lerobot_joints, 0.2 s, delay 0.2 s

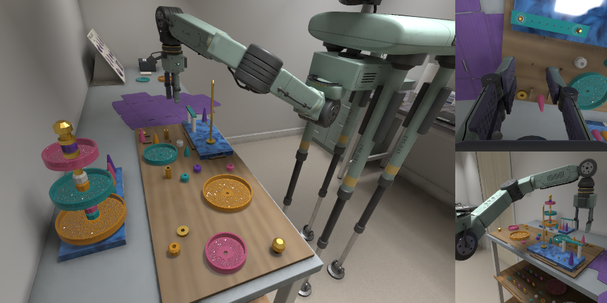R joints -20 115 81 85 65 101 -80, 693 -239 159, -1 0 -100, -18 98 0, 38. Torso joints 596. Base. Camera 836 596 450, -35 -77 -53, -93 37 7
{"j1.pos": -20.3, "j2.pos": 115.4, "j3.pos": 80.7, "j4.pos": 85.1, "j5.pos": 64.7, "j6.pos": 100.5, "j7.pos": -79.9, "grip.pos": 31, "t1.pos": 596.0, "forward.pos": 0.0, "left.pos": 0.0, "turn_left.pos": 0.0}

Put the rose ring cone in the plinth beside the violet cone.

{"j1.pos": -19.6, "j2.pos": 114.9, "j3.pos": 82.9, "j4.pos": 81.1, "j5.pos": 65.6, "j6.pos": 100.1, "j7.pos": -94.2, "grip.pos": 31, "t1.pos": 595.8, "forward.pos": -0.1, "left.pos": 0.1, "turn_left.pos": 0.0}
